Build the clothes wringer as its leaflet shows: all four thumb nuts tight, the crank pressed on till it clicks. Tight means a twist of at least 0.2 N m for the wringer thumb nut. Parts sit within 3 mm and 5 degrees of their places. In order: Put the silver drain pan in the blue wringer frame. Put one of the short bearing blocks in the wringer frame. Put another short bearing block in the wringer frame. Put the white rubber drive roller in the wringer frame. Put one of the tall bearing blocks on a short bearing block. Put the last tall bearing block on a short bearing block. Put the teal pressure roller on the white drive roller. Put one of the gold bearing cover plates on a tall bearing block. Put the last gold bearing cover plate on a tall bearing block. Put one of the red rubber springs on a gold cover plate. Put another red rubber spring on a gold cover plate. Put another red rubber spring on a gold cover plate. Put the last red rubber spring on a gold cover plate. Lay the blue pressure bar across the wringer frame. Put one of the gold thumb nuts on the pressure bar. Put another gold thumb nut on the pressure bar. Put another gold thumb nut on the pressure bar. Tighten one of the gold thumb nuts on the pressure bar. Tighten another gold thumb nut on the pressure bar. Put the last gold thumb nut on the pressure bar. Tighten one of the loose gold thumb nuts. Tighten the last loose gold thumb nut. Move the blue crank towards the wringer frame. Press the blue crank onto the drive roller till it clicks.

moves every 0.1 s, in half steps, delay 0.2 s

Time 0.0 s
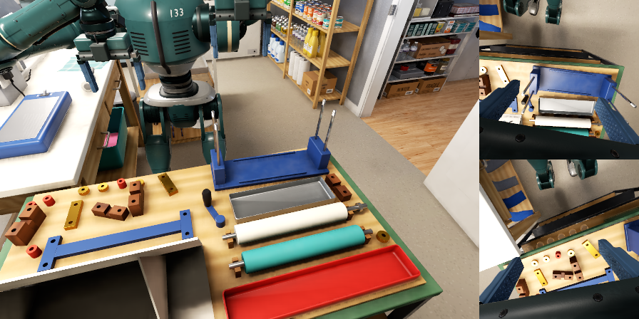C541 R422576411500600500600500509110e352552407 L500556415500600500600500508110e549503472

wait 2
L503500501500498500500
L510498503498496501500
L514494504498494501500
L519494506498492501500e507502521
L523494507496490501500e507502527
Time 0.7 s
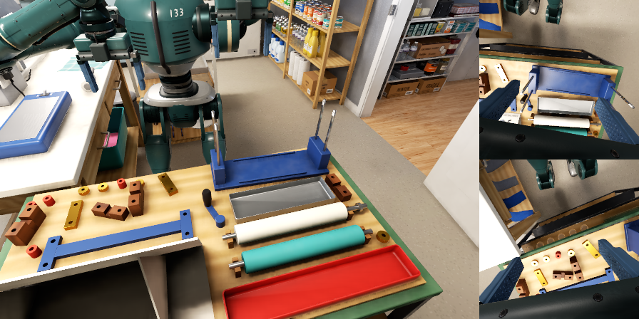C541 R422576411500600500600500509110e352552407 L502556415500600499599500511110e550504474

L527492510497488503500e513506532
L532490512497486503500e516510535
L535492516496484506500e518514540
L536492519496482506500e519518544
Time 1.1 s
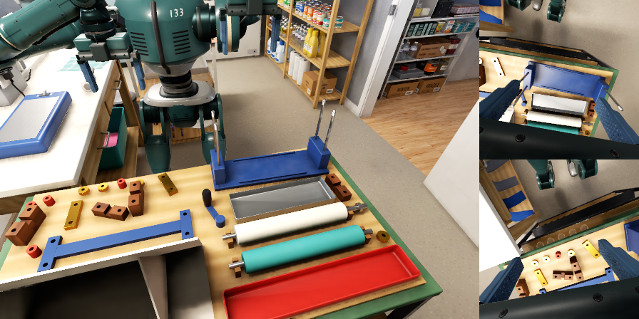C541 R422576411500600500600500509110e352552407 L507554417498600496598502520110e552505480

L537494521496482508500e519522544
L538496523496482508500e520526546
L536498524497482510500e522532545
L534502524496482512500e521538543
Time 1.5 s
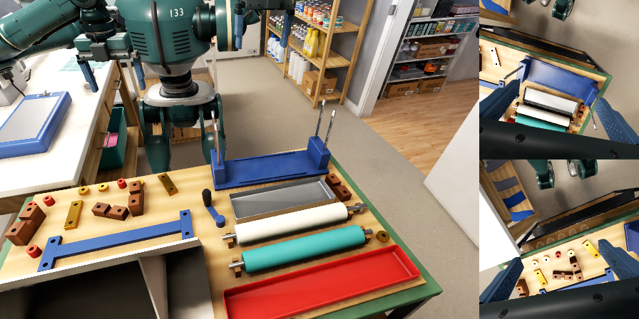C541 R422576411500600500600500509110e352552407 L515553422493599492594509533110e557510490

L529506524496482514500e523544543
L523508524497484516500e523548536
L517512524500488517500e522550533
L512516521500490517500e522556526
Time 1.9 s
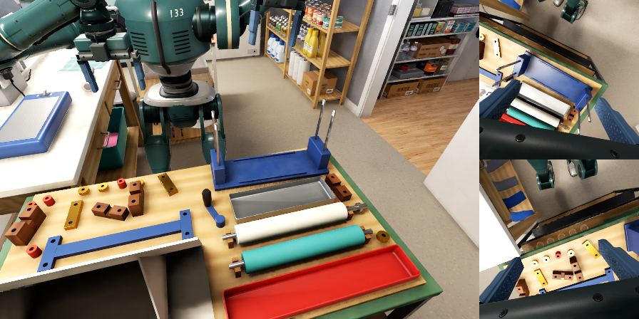C541 R422576411500600500600500509110e352552407 L522554427484598488588520544110e562520499

L505516520500492517500e521560518
L497518516500494519500e520562510
L491520511500498519500e518562504
L484520508500502517500e517562494
